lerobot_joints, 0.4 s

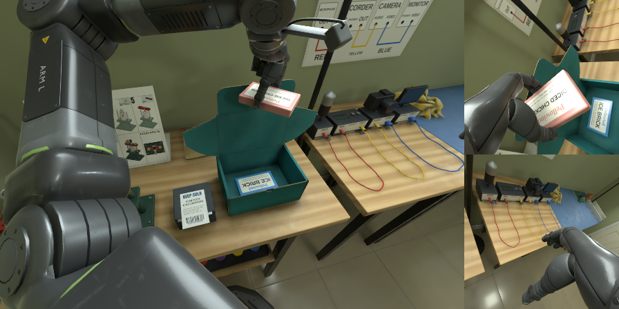R joints 99 39 -72 100 -112 93 -123, 518 -155 346, 0 0 -100, 100 0 0, 96, tips 15 -12 123, 21 106 124, 4 106 125, -13 107 122, -28 104 102. L joints 130 51 -102 116 83 -93 67, 428 236 371, -3 17 -98, -99 -16 1, 74, tips 15 -3 124, 24 -92 125, 6 -92 125, -10 -43 56, -22 -42 51. Torso joints 362. Base. Head 37 46. Camera 58 49 594, 54 42 -73, 61 -79 0
{"right_j1.pos": 98.7, "right_j2.pos": 38.9, "right_j3.pos": -72.0, "right_j4.pos": 100.2, "right_j5.pos": -111.6, "right_j6.pos": 93.2, "right_j7.pos": -122.9, "right_grip.pos": 100, "right_thumb_x.pos": 14.9, "right_thumb_y.pos": -12.0, "right_thumb_z.pos": 123.1, "right_index_x.pos": 21.1, "right_index_y.pos": 105.6, "right_index_z.pos": 124.2, "right_middle_x.pos": 4.0, "right_middle_y.pos": 106.3, "right_middle_z.pos": 125.3, "right_ring_x.pos": -12.5, "right_ring_y.pos": 106.7, "right_ring_z.pos": 121.6, "right_little_x.pos": -28.1, "right_little_y.pos": 104.4, "right_little_z.pos": 102.2, "left_j1.pos": 130.2, "left_j2.pos": 50.6, "left_j3.pos": -101.8, "left_j4.pos": 116.4, "left_j5.pos": 83.0, "left_j6.pos": -93.5, "left_j7.pos": 67.4, "left_grip.pos": 77, "left_thumb_x.pos": 14.7, "left_thumb_y.pos": -3.0, "left_thumb_z.pos": 124.3, "left_index_x.pos": 23.7, "left_index_y.pos": -91.9, "left_index_z.pos": 125.4, "left_middle_x.pos": 6.4, "left_middle_y.pos": -92.4, "left_middle_z.pos": 125.0, "left_ring_x.pos": -9.7, "left_ring_y.pos": -43.1, "left_ring_z.pos": 56.2, "left_little_x.pos": -21.7, "left_little_y.pos": -41.8, "left_little_z.pos": 50.7, "t1.pos": 361.8, "forward.pos": 0.0, "left.pos": 0.0, "turn_left.pos": 0.0, "pan.pos": 37.5, "tilt.pos": 46.2}

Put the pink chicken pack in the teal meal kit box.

{"right_j1.pos": 98.7, "right_j2.pos": 38.9, "right_j3.pos": -71.9, "right_j4.pos": 100.3, "right_j5.pos": -111.6, "right_j6.pos": 93.2, "right_j7.pos": -122.8, "right_grip.pos": 100, "right_thumb_x.pos": 14.9, "right_thumb_y.pos": -12.0, "right_thumb_z.pos": 123.1, "right_index_x.pos": 21.1, "right_index_y.pos": 105.6, "right_index_z.pos": 124.3, "right_middle_x.pos": 3.9, "right_middle_y.pos": 106.3, "right_middle_z.pos": 125.3, "right_ring_x.pos": -12.6, "right_ring_y.pos": 106.7, "right_ring_z.pos": 121.6, "right_little_x.pos": -28.2, "right_little_y.pos": 104.3, "right_little_z.pos": 102.2, "left_j1.pos": 120.4, "left_j2.pos": 44.5, "left_j3.pos": -110.6, "left_j4.pos": 121.4, "left_j5.pos": 74.2, "left_j6.pos": -96.4, "left_j7.pos": 97.7, "left_grip.pos": 62, "left_thumb_x.pos": 16.7, "left_thumb_y.pos": -33.0, "left_thumb_z.pos": 121.6, "left_index_x.pos": 22.7, "left_index_y.pos": -76.1, "left_index_z.pos": 125.4, "left_middle_x.pos": 6.1, "left_middle_y.pos": -78.2, "left_middle_z.pos": 124.0, "left_ring_x.pos": -9.9, "left_ring_y.pos": -42.5, "left_ring_z.pos": 55.9, "left_little_x.pos": -21.4, "left_little_y.pos": -41.8, "left_little_z.pos": 50.6, "t1.pos": 362.3, "forward.pos": 0.1, "left.pos": 0.0, "turn_left.pos": 0.0, "pan.pos": 37.3, "tilt.pos": 46.2}
